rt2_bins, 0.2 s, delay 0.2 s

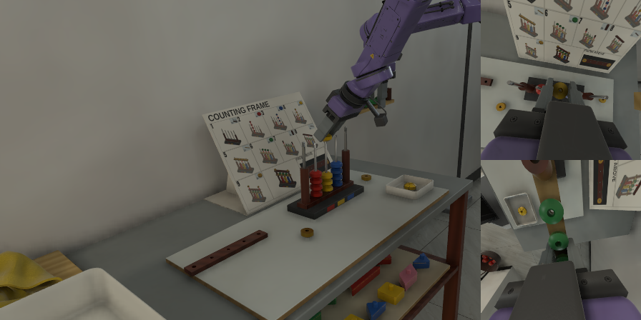R 561 -206 239, 0 0 -100, 99 -15 0, 27. L 600 42 203, 63 -10 -77, -15 -99 0, 31. Base. Camera 106 978 466, 62 -73 -29, -78 -62 -8

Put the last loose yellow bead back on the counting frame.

0 128 128 128 128 128 128 255 128 128 104 128 128 128 255 128 128 128
